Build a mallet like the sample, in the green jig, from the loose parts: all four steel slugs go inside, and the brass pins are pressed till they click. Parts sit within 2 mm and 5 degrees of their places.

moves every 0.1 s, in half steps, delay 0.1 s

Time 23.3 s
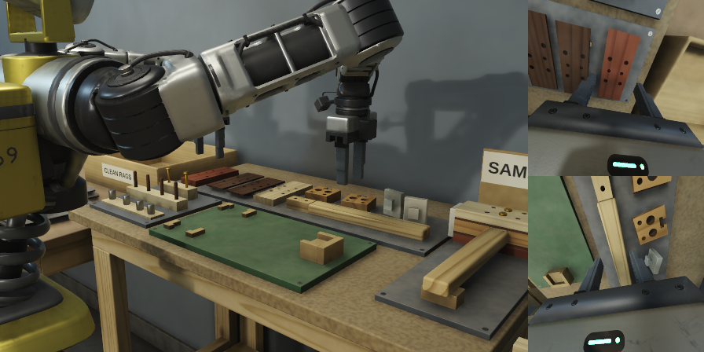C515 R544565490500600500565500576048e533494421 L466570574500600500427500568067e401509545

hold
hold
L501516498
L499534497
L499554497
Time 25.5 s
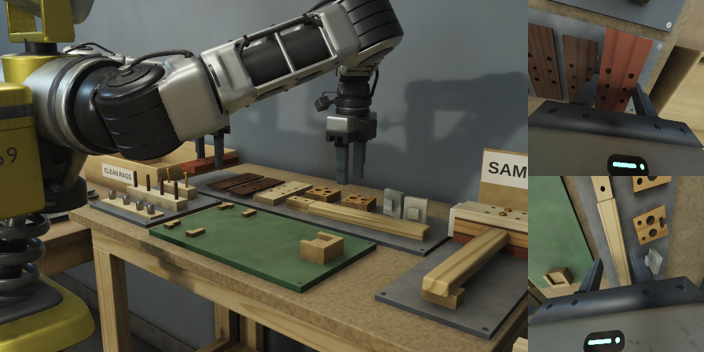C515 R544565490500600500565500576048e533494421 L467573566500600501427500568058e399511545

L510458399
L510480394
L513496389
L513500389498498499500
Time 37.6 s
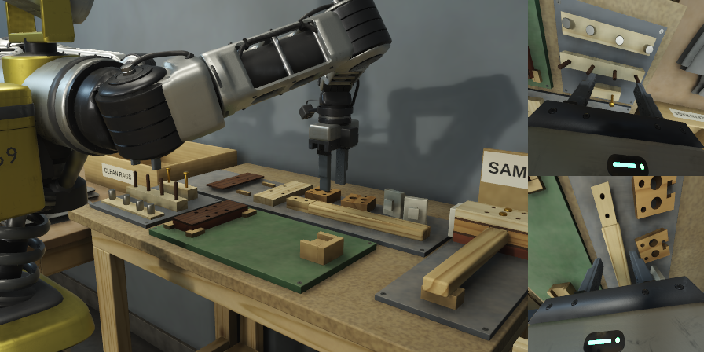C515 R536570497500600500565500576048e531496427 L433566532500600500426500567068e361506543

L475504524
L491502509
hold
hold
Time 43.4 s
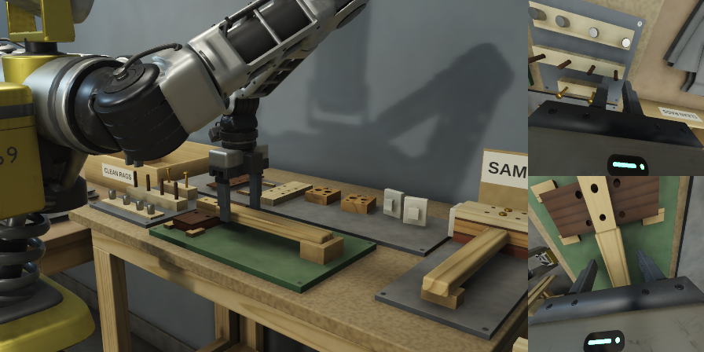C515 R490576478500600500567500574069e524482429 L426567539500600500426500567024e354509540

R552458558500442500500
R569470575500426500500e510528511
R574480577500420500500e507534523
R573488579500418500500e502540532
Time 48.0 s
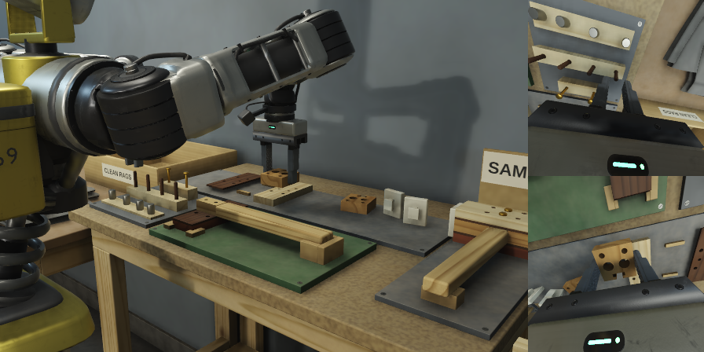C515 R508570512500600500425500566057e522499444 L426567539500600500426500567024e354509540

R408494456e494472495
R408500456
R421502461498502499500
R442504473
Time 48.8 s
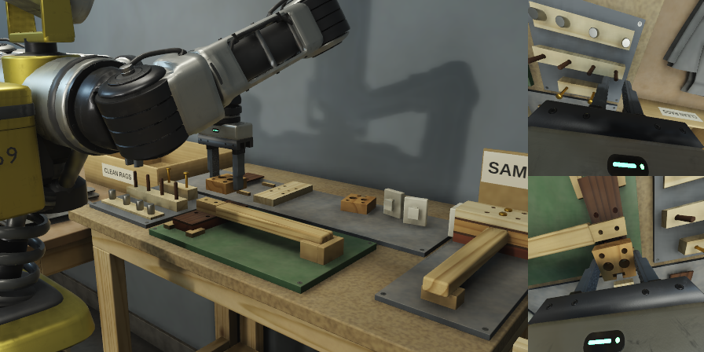C515 R482570500500600500426500567057e520492443 L426567539500600500426500567024e354509540

hold
R502510501500502500500
R502518501
R502524501
R500522500
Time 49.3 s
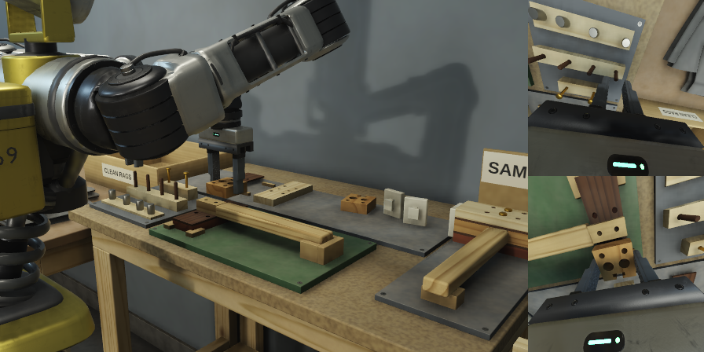C515 R482572500500600500426500568057e520493443 L426567539500600500426500567024e354509540

R500522500
R500522500e497506505
R502518496e496500505
R501512494
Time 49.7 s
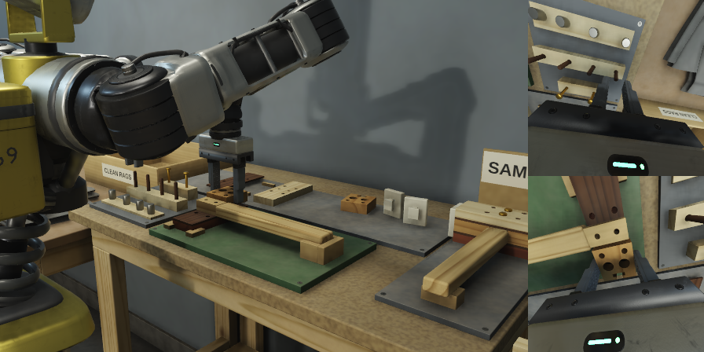C515 R482577500500600499426500568057e520495445 L426567539500600500426500567024e354509540

R500508496
R501506498
hold
hold
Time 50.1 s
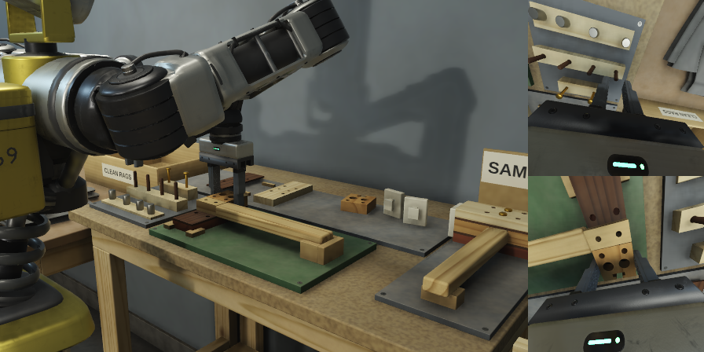C515 R482578499500600500426500568057e520495445 L426567539500600500426500567024e354509540

R500502500500500500512
hold
hold
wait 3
R502476501
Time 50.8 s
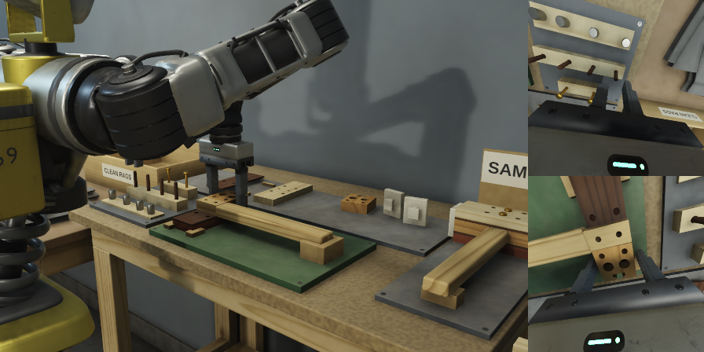C515 R482579499500600500426500568069e520495445 L426567539500600500426500567024e354509540

R508454502
R537448506500496500500
R570458511500494500500
R595470514500492500500
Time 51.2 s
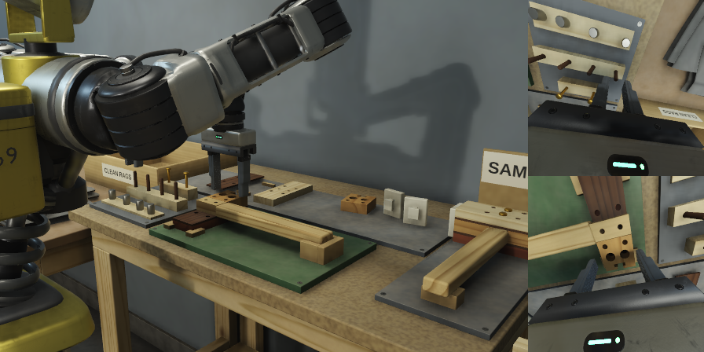C515 R484573499500600500426500567069e521493442 L426567539500600500426500567024e354509540

R601480515500492500500
R603488516500492500500e518510480
R603492516500492500500
R603496516501490498500
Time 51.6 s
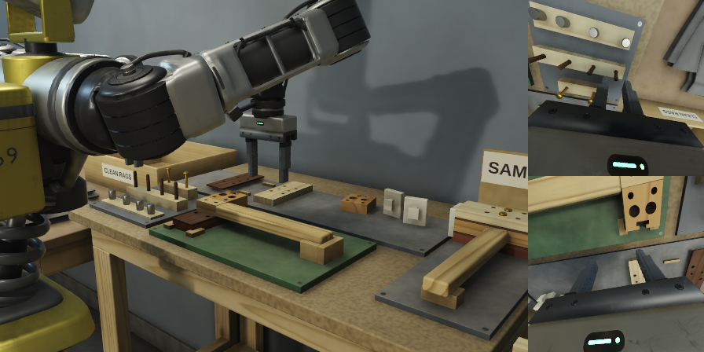C515 R506566503499600500422500563069e526495436 L426567539500600500426500567024e354509540

R605500517501490498500
R605504517501490498500
R603508516500492500500
R601512517500492500500
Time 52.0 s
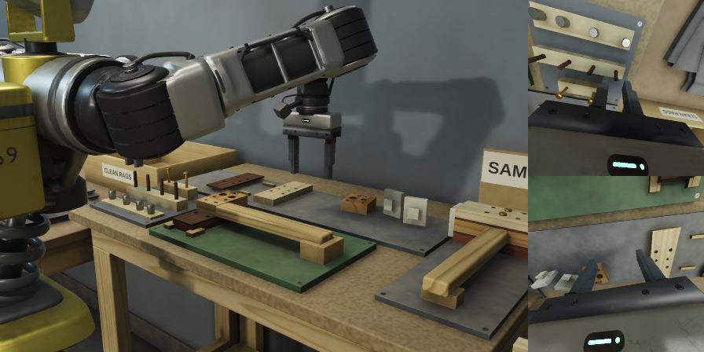C515 R529566506500600500418500557069e529500435 L426567539500600500426500567024e354509540

R596516517501492498500e486530533
R578516513501492498500
R555510510501494498500
R528506507
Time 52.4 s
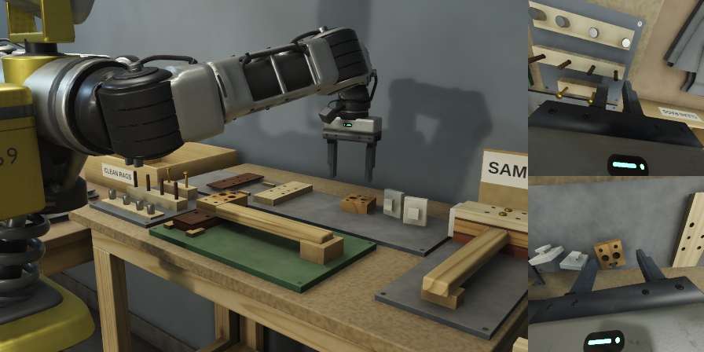C515 R549569508499600500415499552069e526506440 L426568539500600500426500567024e354509540

hold
hold
hold
R500514500
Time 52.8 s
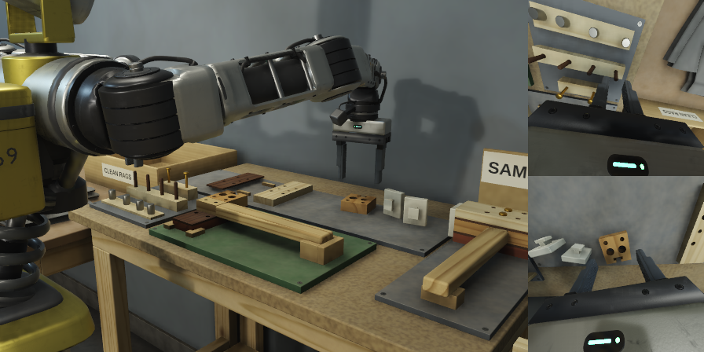C515 R552570509499600500414500551069e525508443 L426567539500600500426500567024e354509540

R500532500
R499550502
R499558502
R500552500
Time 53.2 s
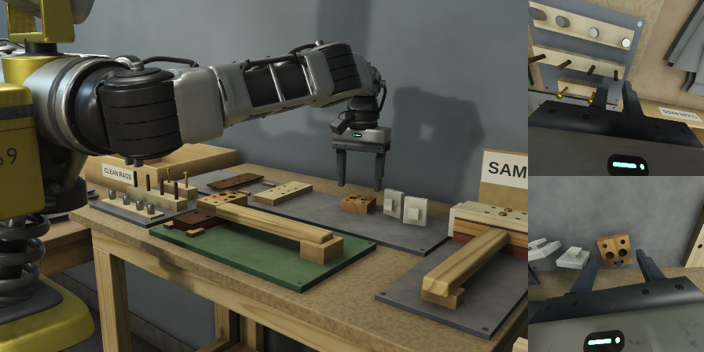C515 R552576509500600500414500551069e525512443 L426567539500600500426500567024e354509540

R500536500
R500518500
hold
hold
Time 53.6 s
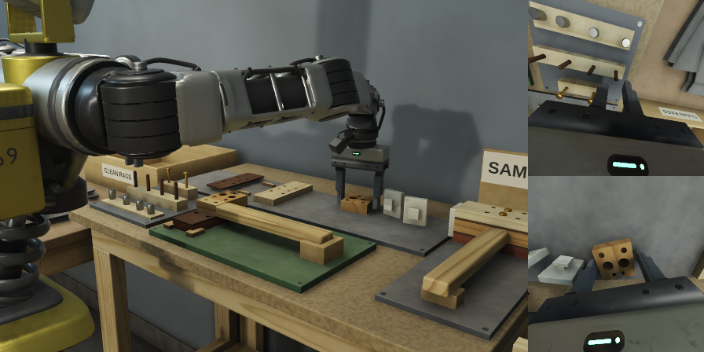C515 R552584509500600500414500551069e525516444 L426567539500600500426500567024e354509540

hold
R502500501498500499460
R500500500498500499460
R500500500500500500460
R500500500500500500490
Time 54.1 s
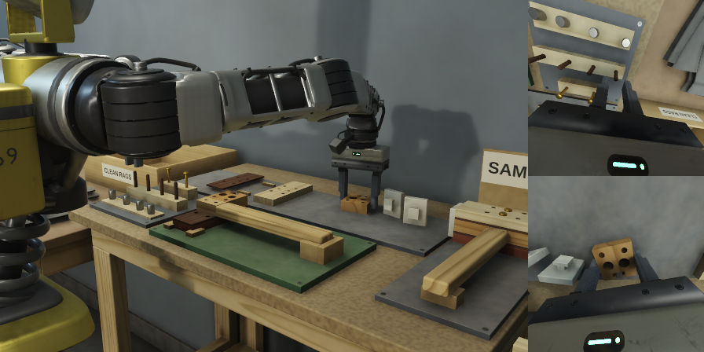C515 R552584509500600499414500551057e525516444 L426567539500600500426500567024e354509540

R498490499500496500490
R492472498500492500490
R471462491500472500500e516462476
R439468480500442500500e524450458
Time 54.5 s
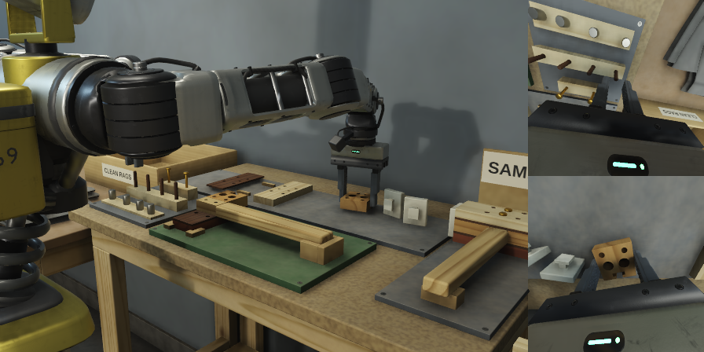C515 R551582509500600500413500549057e526515443 L426567539500600500426500567024e354509540

R416476471500418500500
R411478469499410502500
R408476470499408502500
R407478472497410501500e507476477
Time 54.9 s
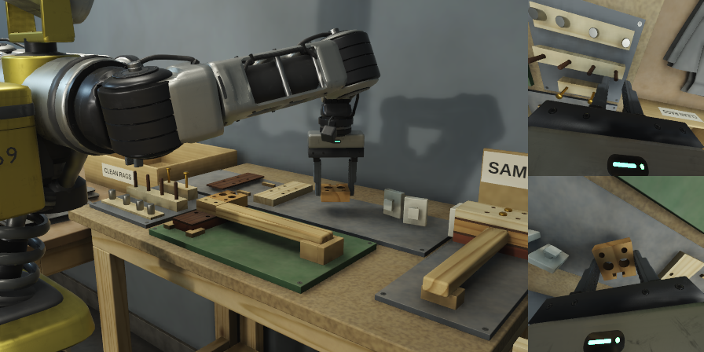C515 R536576504501600500400501498057e531506434 L426567539500600500426500567024e354509540

R407480472498410499500e503478484
R408484470499410502500e502480487
R410484471499410502500
R410488471497410501500
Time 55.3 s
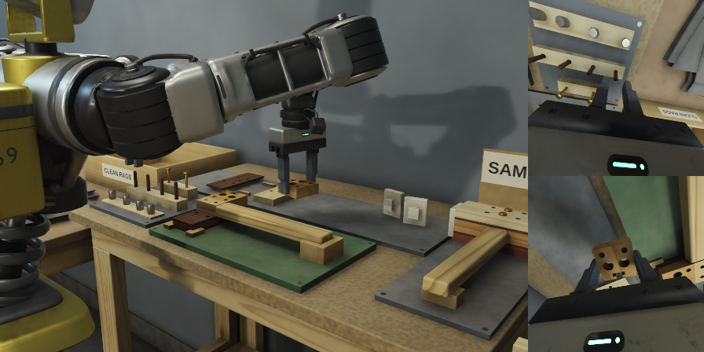C515 R516571498501600500423501437057e532501430 L426567539500600500426500567024e354509540

R409488472498410499500
R409492472499410502500e492492512
R408496470499410502500e490494515
R410498471499410502500e488496521
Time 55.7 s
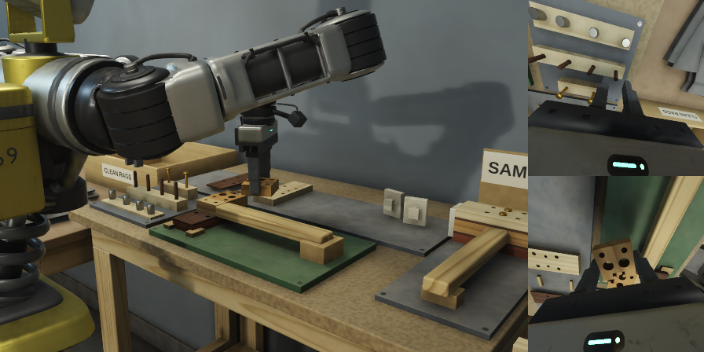C515 R497569492501600500479500402057e531500431 L426567539500600500426500567024e354509540

R410500471500410500500e482498529
R410502471500410500500e480500533
R414502472499414502500e476502537
R431502478499432502500
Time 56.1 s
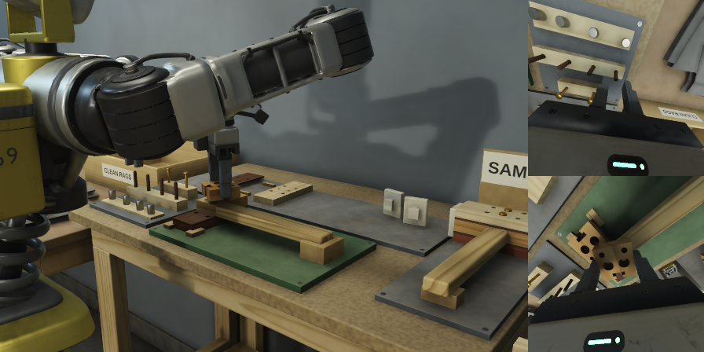C515 R478569486501600500544500410057e527499437 L426568539500600500426500567024e354509540

R451502486499452502500
R476502491500476500500
R493502497500492500500
hold
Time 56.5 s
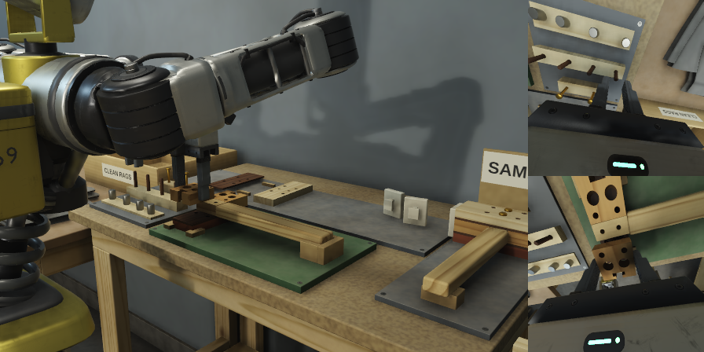C515 R467569483501600500574499433057e524500442 L426567539500600500426500567024e354509540

hold
R502508501500502500500
R501518498501504498500
R501524498
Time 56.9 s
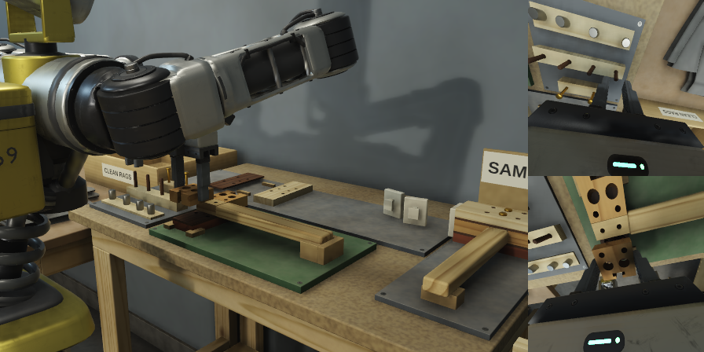C515 R467570483500600500574500433057e524500442 L426567539500600500426500567024e354509540

R500524500
R500522500
R500522500
R503518499
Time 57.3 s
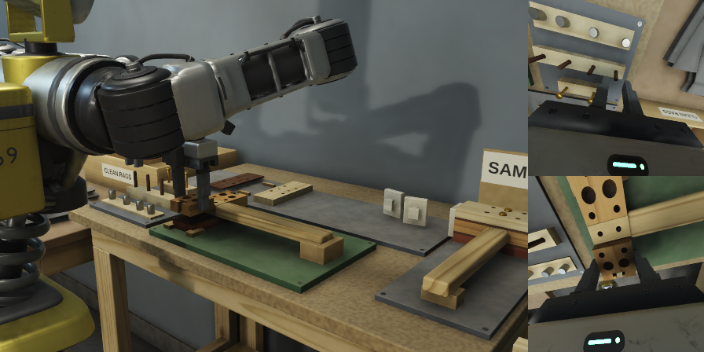C515 R467575483501600500573499432057e524503443 L426567539500600500426500567024e354509540

R504512500
R504508502
hold
R500502500
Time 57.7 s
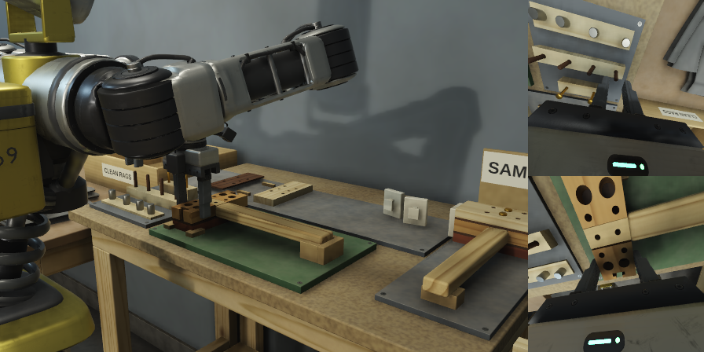C515 R467578483501600500573499432057e524504443 L426567539500600500426500567024e354509540

hold
hold
R500502500498500499512
hold
hold
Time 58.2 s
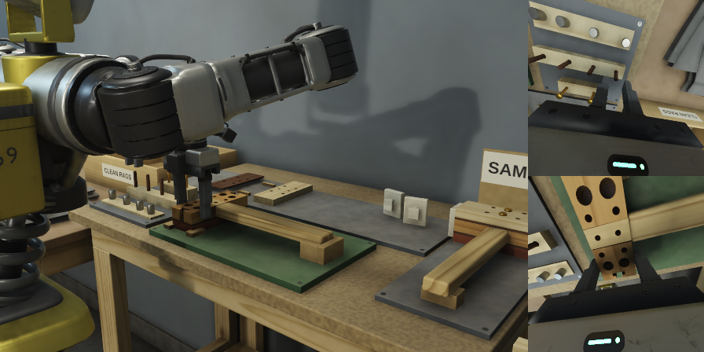C515 R467578483501600500573499432069e524504443 L426567539500600500426500567024e354509540

hold
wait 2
R503476499 L500512500
R509454500500504500500e506470483 L500526500
R541452502500516500500e520470463 L500530500
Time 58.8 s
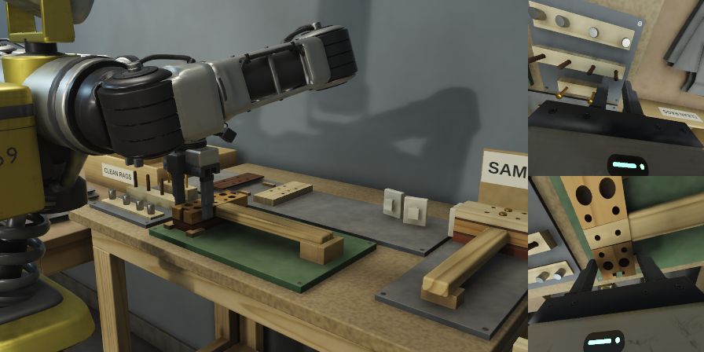C515 R468577483501600499573499432069e524504443 L426568539500600500426500567024e354509540

R579462502500528500500e535482441 L501526498
R601474501500536500500e539490432 L503516499
R607482504500538500500
R607488504500538500500
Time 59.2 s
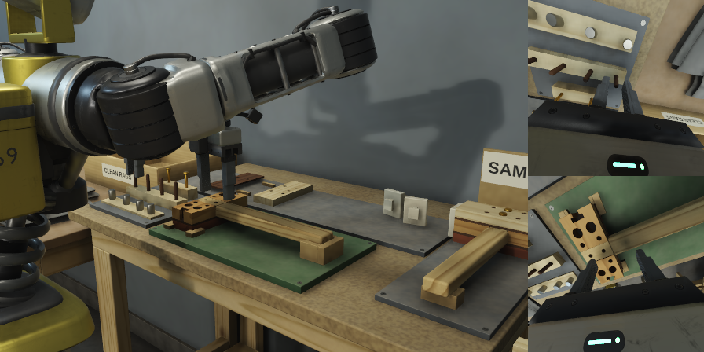C515 R482568483501600500560499420069e530499432 L426574538500600500426500567024e355511541

R607490502500538500500
R607492502500538500500
R607494502501538498500
R607496504501538498500e511502463
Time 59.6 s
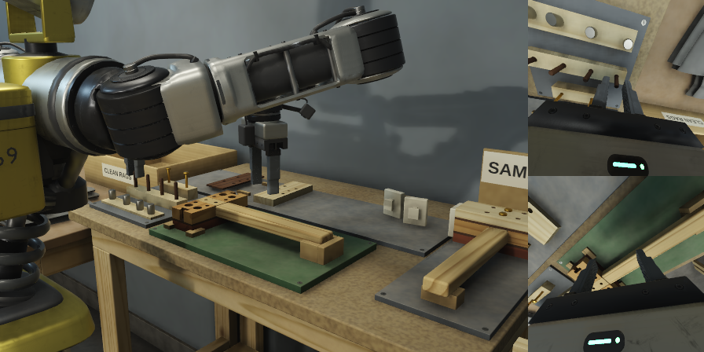C515 R504566483500600499535499406069e536501420 L426574539500600500426500567024e355511541

R607496502500540500500e507500470
R608498505500540500500
R609500503501538498500
R607502502501538498500
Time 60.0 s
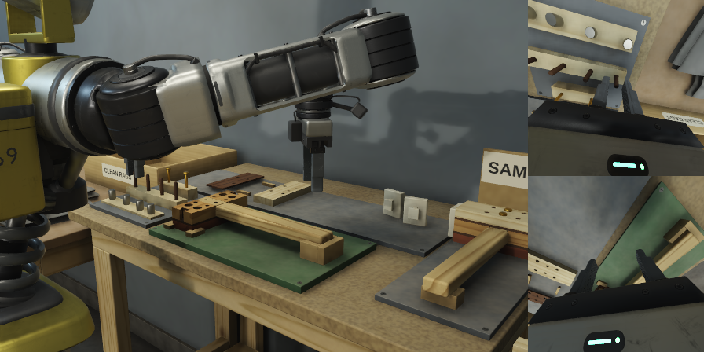C515 R527565484500600499507499400069e537502413 L426574539500600500426500567024e355511541

R607504502501538498500
R607506504500538500500
R607508504500538500500e496508522
R607510504501538498500
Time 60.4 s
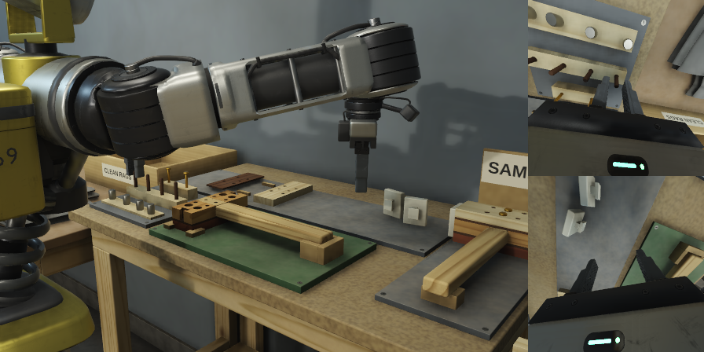C515 R551566484500600499479499402069e538505413 L426574539500600500426500567024e355511541

R602510504501538498500
R582512504501530498500
R557508505501520498500
R530504503501510498500
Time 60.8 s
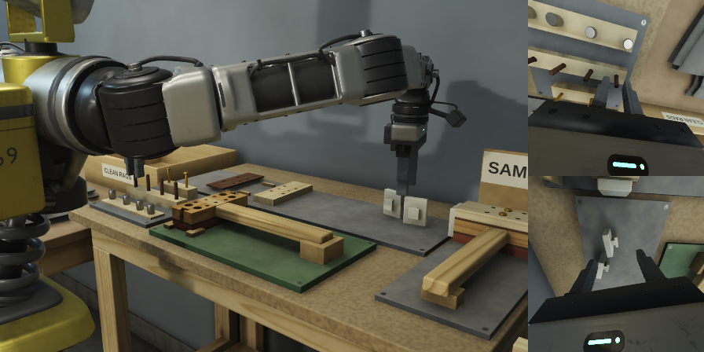C515 R571568484500600500454500411069e536508421 L426574539500600500426500567024e355511541

hold
hold
R499500502500500500500
hold
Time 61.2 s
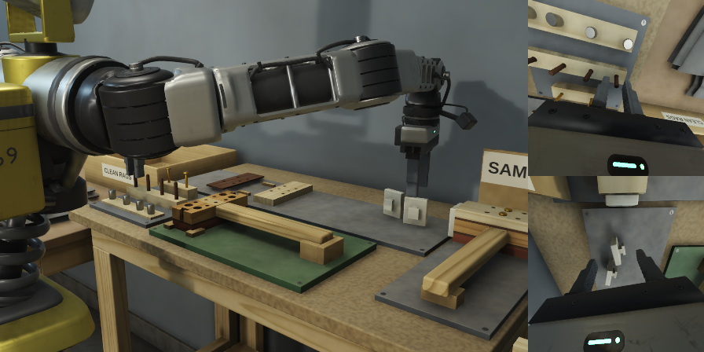C515 R575569484500600500450500413069e536510424 L426574539500600500426500567024e355511541

hold
L498500499500500500476
hold
hold
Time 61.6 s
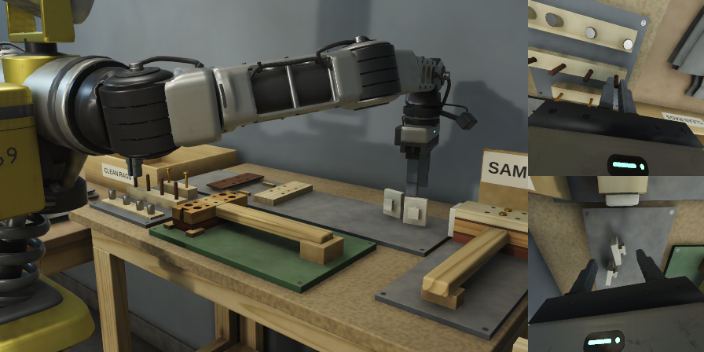C515 R575569484500600500450500414069e536510424 L426574538500600500426500567007e355511541

hold
L502496501
L502476501
L503454499
L510430489
